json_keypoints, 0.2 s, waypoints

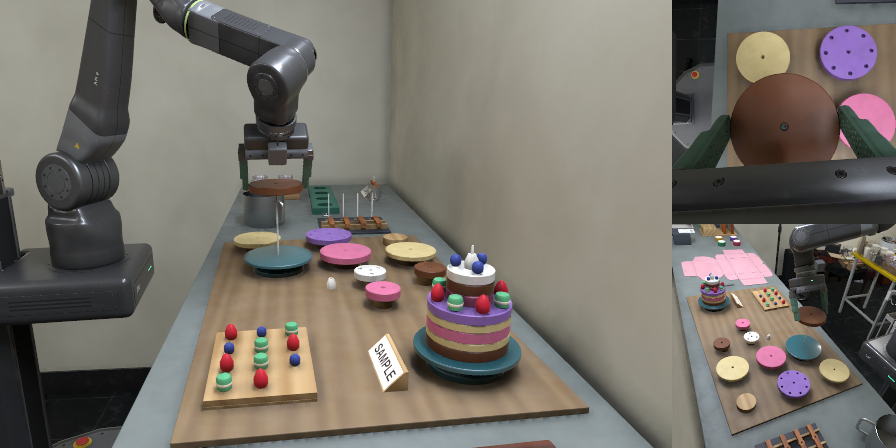R 463 -156 186, -1 53 -85, 100 1 0, 103. Base. Camera 423 -1140 357, 15 96 -25, 99 -16 0
{"arm": {"points": [463.7, -219.2, 287.8, 401.1, -156.5, 186.1, 524.2, -154.8, 186.0]}, "base": [0.0, 0.0, 0.000]}

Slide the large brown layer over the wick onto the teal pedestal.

{"arm": {"points": [463.5, -218.5, 267.5, 405.9, -156.6, 165.2, 519.1, -154.2, 165.5]}, "base": [0.2, 0.5, 0.000]}
